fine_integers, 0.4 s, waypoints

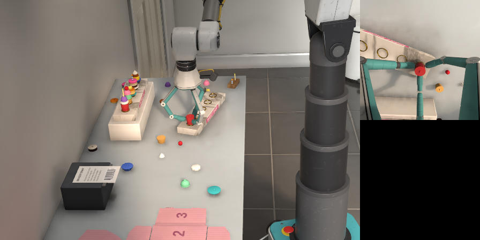R 372 -188 14, 0 0 -100, 66 75 1, 29, tips 0 -21 167, 18 11 167, -18 10 167. Base. Camera 589 1445 964, -10 -87 -49, -99 15 -8
37197,-18776,1421,11075,29365,73,2936,0,-2097,16680,1827,1052,16736,-1842,1045,16725,0,0,0

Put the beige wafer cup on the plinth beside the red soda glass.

37240,-18798,2020,11074,29365,75,3175,0,-2267,16782,1839,1059,16728,-1854,1065,16717,1,2,0
